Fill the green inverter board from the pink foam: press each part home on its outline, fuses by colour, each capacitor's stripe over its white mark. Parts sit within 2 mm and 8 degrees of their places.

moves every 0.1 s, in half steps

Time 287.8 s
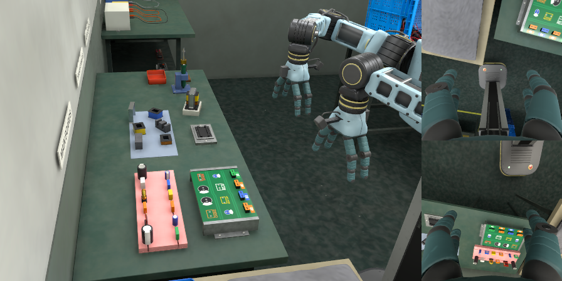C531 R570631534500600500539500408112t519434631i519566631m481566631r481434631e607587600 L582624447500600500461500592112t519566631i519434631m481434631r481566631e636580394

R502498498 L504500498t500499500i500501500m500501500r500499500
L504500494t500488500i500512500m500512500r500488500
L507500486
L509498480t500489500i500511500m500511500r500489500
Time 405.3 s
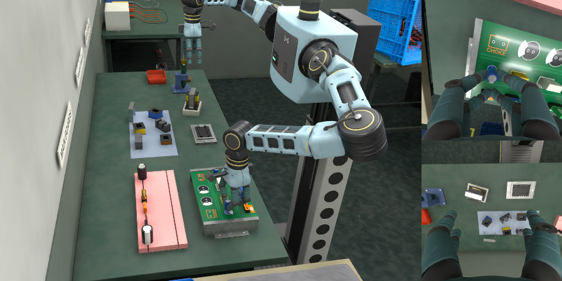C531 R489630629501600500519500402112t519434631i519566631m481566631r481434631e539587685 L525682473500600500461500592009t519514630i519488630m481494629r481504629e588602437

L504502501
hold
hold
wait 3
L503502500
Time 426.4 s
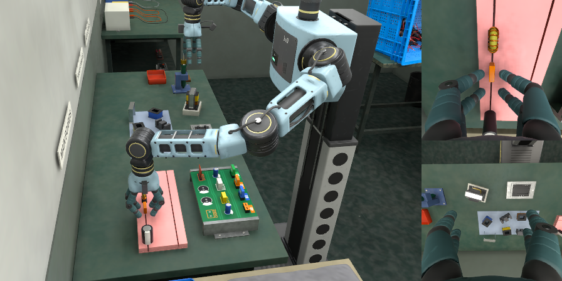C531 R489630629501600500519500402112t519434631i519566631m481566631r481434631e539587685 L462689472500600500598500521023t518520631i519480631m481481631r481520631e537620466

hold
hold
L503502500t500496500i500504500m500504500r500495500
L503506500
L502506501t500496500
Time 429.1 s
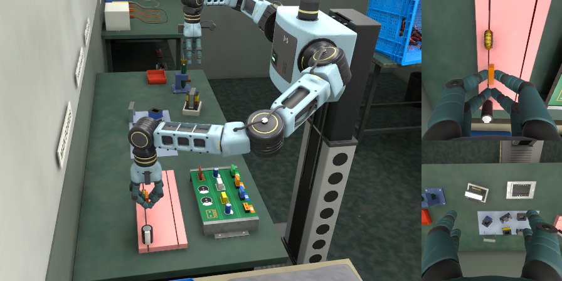C531 R489631629501600500519500402112t519434631i519566631m481566631r481434631e539587686 L465681472500600500598500521003t518508630i519490630m481494630r481504630e541618460

L621462495500502500500
L645466493
L661474495
L665482496501502498500
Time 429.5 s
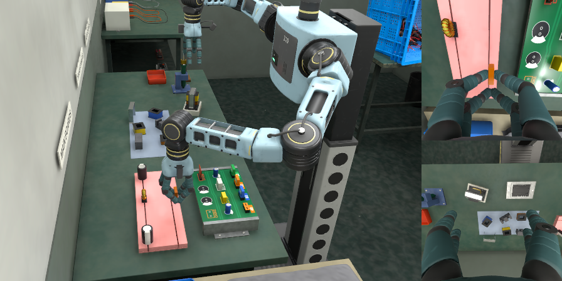C531 R489630629501600500519500402112t519434631i519566631m481566631r481434631e539587685 L488675471498600499598502521003t518508630i519490630m481494630r481504630e561615446

L667488497
L665494496501502498500
L655500496501502498500
L642506496
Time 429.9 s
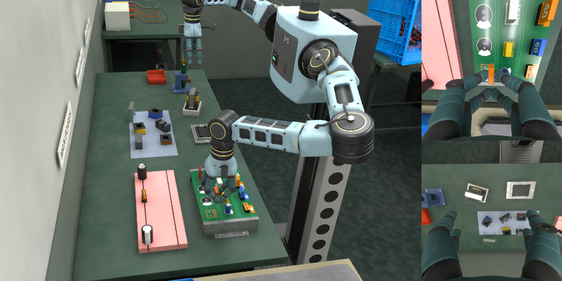C531 R489630629501600500519500402112t519434631i519566631m481566631r481434631e539587685 L517673470497600499598503519003t518508630i519490630m481494630r481504630e585601437

L618514499502502497500
L593520499
L560524500
L536522499
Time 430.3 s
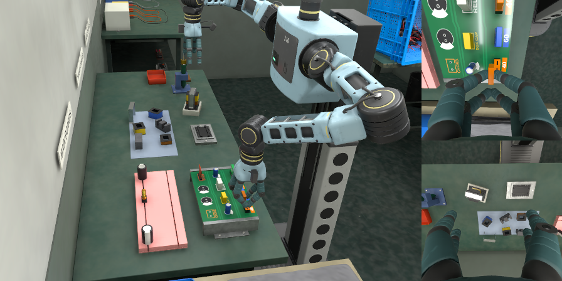C531 R489630629501600500519500402112t519434631i519566631m481566631r481434631e539587685 L534676470498600500598502518003t518508630i519490630m481494630r481504630e596589438

L517514500
L507506500500500500500
hold
hold
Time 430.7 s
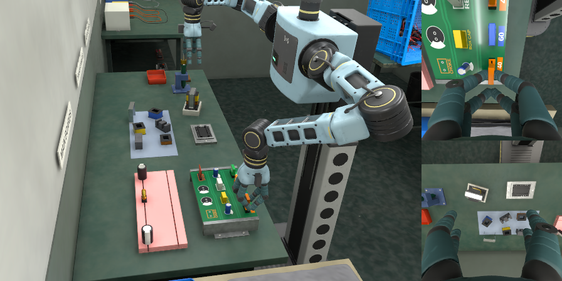C531 R489630629501600500519500402112t519434631i519566631m481566631r481434631e539587685 L536678470499600500598501518003t518508630i519490630m481494630r481504630e597588438

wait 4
L503502502
L502504504501500498500
L502506504
L500506503
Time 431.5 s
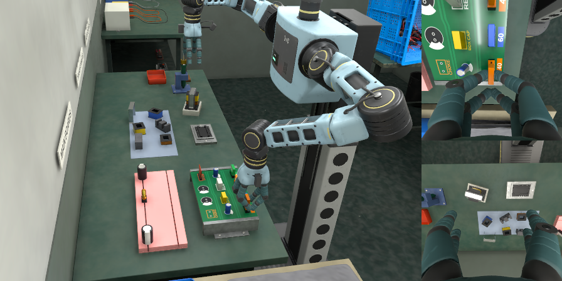C531 R489630629500600500519500402112t519434631i519566631m481566631r481434631e539587685 L536679470499600500598501518003t518508630i519490630m481494630r481504630e596589438

L502508501
L502508501
L503508500
L503508500
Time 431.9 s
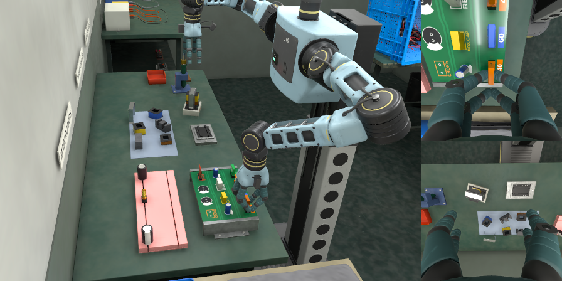C531 R489630629500600500519500402112t519434631i519566631m481566631r481434631e539587685 L536680471499600500598501518003t518508630i519490630m481494630r481504630e596590437

L503508500
L503508500
hold
hold
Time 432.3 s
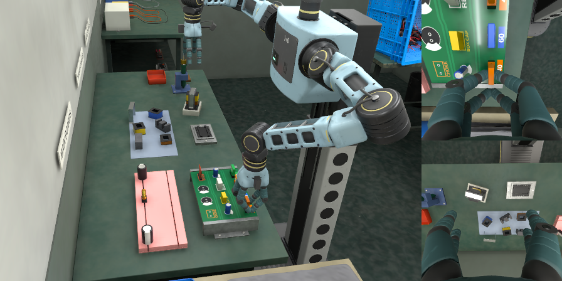C531 R489630629500600500519500402112t519434631i519566631m481566631r481434631e539587685 L536681471499600501598501518003t518508630i519490630m481494630r481504630e596590437

hold
L503510500
L503514500
L503520500
L504522498
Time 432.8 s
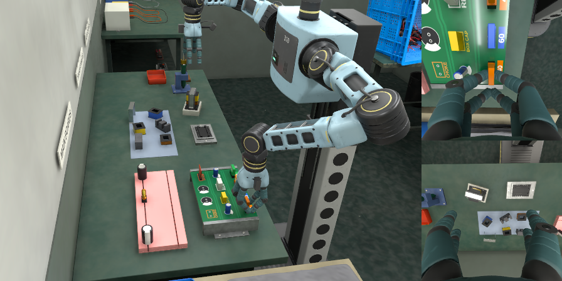C531 R489630629500600500519500402112t519434631i519566631m481566631r481434631e539587685 L536682471499600501598501518002t518508630i519490630m481494630r481504630e595591437

L504524498
L504520498
L504518498
L504516498
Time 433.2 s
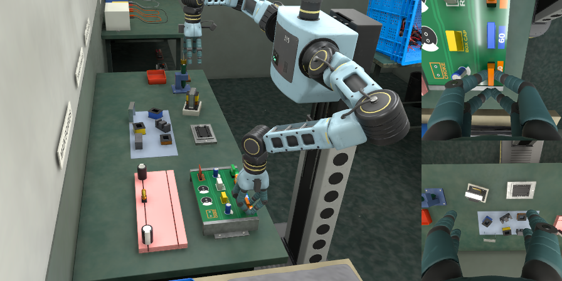C531 R489630629500600500519500402112t519434631i519566631m481566631r481434631e539587685 L536683471499600501598501518002t518508629i519489629m481494630r481504630e595591437

L501510498
L501504498
L501502498
hold
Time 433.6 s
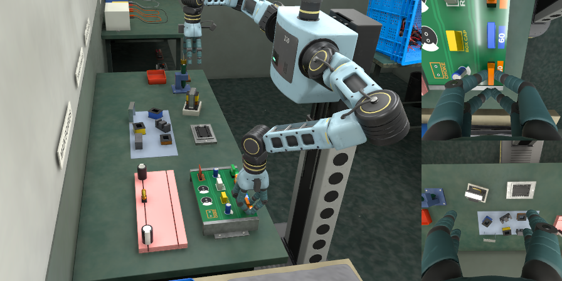C531 R489631629501600500519500402112t519434631i519566631m481566631r481434631e539587685 L536683471499600501598501518003t518508630i519489630m481494630r481504630e595591437

hold
L503500500
L503496500
hold
hold
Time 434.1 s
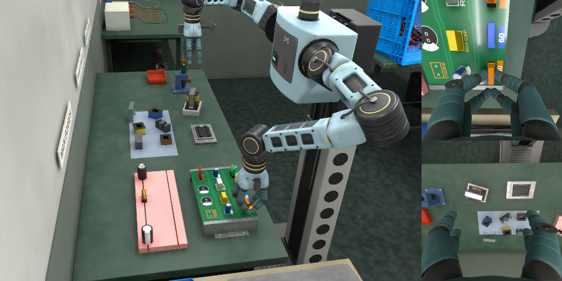C531 R489630629501600500519500402112t519434631i519566631m481566631r481434631e539587685 L536682471499600500598501518003t518508630i519489630m481494630r481504630e595591437

hold
Lt500491496i500515494m500514493r500485492
Lt500501500i500501500m500501500r500501500
Lt500502500i500498500m500498500r500502500
L500498500t500504500i500496500m500496500r500504500
Lt500506500i500494500m500492500r500509500
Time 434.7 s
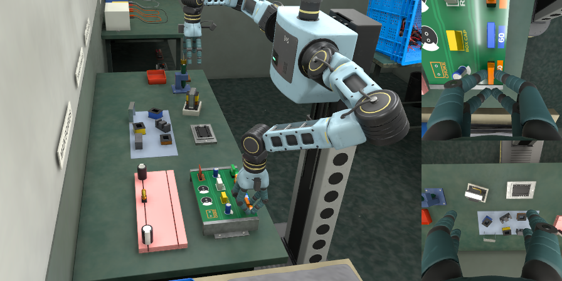C531 R489630629500600500519500402112t519434631i519566631m481566631r481434631e539587685 L536682471499600500598501518008t519511630i519486631m481492631r481507631e595591437

Lt500506501i500494500r500509500
Lt500504501i500498500m500494500
Li500501500r500504500
hold
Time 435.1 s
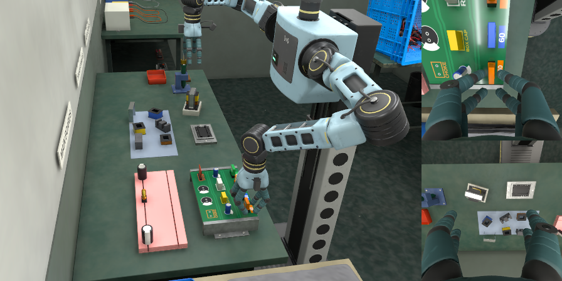C531 R489630629501600500519500402112t519434631i519566631m481566631r481434631e539587685 L536682471499600500598501518017t518516631i519483631m481484631r481516631e595591437

hold
L498486499t500512500i500488500m500487500r500513500
L491472496500498500500t500514500i500486500m500486500r500514500
L462458484500496500500
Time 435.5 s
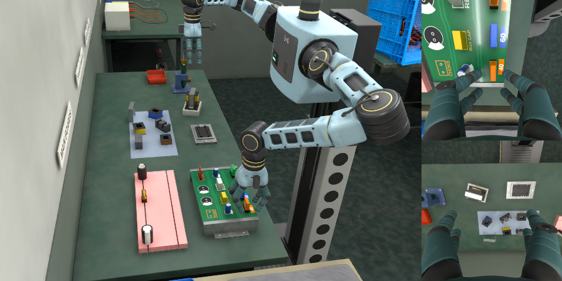C531 R489630629500600500519500402112t519434631i519566631m481566631r481434631e539587685 L535679470499600500598501519037t519527631i519474631m481474631r481526631e595590437

L432454471500492500500i500494500
L398462456500488500500
L373472446500486500500
L359486442500484500500
